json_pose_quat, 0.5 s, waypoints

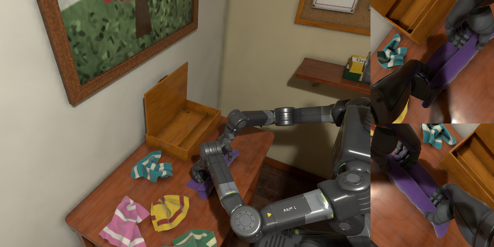R 502 -9 38, -36 3 -93, 91 21 -35, 30, tips 18 22 125, 21 70 125, 4 65 126, -13 61 122, -27 62 109. L 518 140 40, -36 3 -93, -86 37 35, 27, tips 18 -23 124, 21 -67 125, 4 -63 125, -13 -59 122, -28 -61 109. Camera 237 894 982, 37 -69 -62, -88 -47 0
{"right": {"position": [0.502, -0.009, 0.038], "rotation": [0.154, -0.621, -0.761, 0.103], "gripper": 0.030, "thumb": [0.018, 0.022, 0.125], "index": [0.021, 0.070, 0.125], "middle": [0.004, 0.065, 0.126], "ring": [-0.013, 0.061, 0.122], "little": [-0.027, 0.062, 0.109]}, "left": {"position": [0.518, 0.140, 0.040], "rotation": [0.142, 0.550, -0.815, -0.117], "gripper": 0.027, "thumb": [0.018, -0.023, 0.124], "index": [0.021, -0.067, 0.125], "middle": [0.004, -0.063, 0.125], "ring": [-0.013, -0.059, 0.122], "little": [-0.028, -0.061, 0.109]}}

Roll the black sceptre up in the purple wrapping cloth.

{"right": {"position": [0.509, -0.010, 0.035], "rotation": [0.284, -0.593, -0.728, 0.192], "gripper": 0.015, "thumb": [0.016, 0.033, 0.123], "index": [0.021, 0.064, 0.124], "middle": [0.004, 0.060, 0.124], "little": [-0.027, 0.063, 0.109]}, "left": {"position": [0.523, 0.140, 0.035], "rotation": [0.265, 0.524, -0.779, -0.220], "gripper": 0.012, "thumb": [0.016, -0.031, 0.123], "index": [0.021, -0.062, 0.124], "middle": [0.004, -0.058, 0.123], "little": [-0.028, -0.062, 0.109]}}
